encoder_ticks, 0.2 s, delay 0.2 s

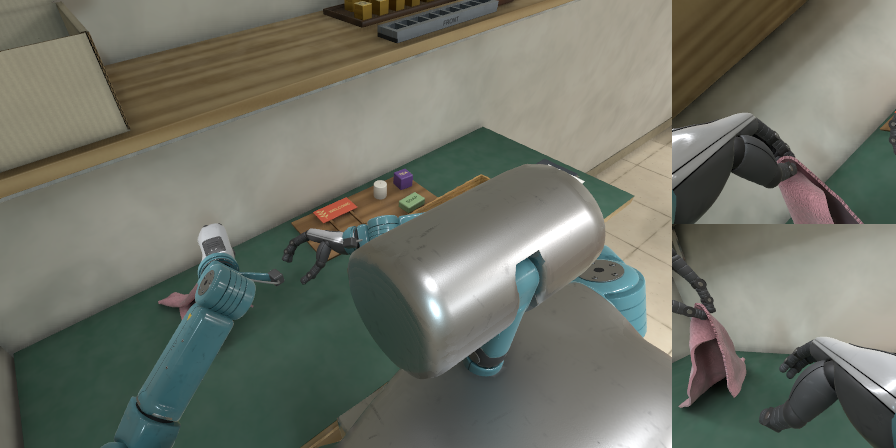R joints 76 40 -82 102 35 -27 98, 580 -17 102, 6 78 -63, 99 3 12, 59, tips 15 10 125, 21 84 125, 4 84 125. L joints 62 33 -47 120 11 -77 51, 606 128 218, 57 -8 -82, -81 11 -57, 1, tips 15 -40 123, 21 -56 125, 4 -57 125. Torso joints 252. Base. Camera -23 223 794, 65 -38 -66, -55 -84 -6
2907,2499,1113,3206,2443,1743,3165,59,15,10,125,21,84,125,4,84,125,2755,2427,1513,3419,2169,1172,2631,1,15,-40,123,21,-56,125,4,-57,125,252,0,0,2048

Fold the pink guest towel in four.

2849,2393,1170,3213,2332,1577,3302,51,15,18,125,21,77,125,4,80,125,2756,2427,1514,3420,2170,1170,2630,0,17,-55,117,20,-43,120,5,-52,122,251,0,0,2048
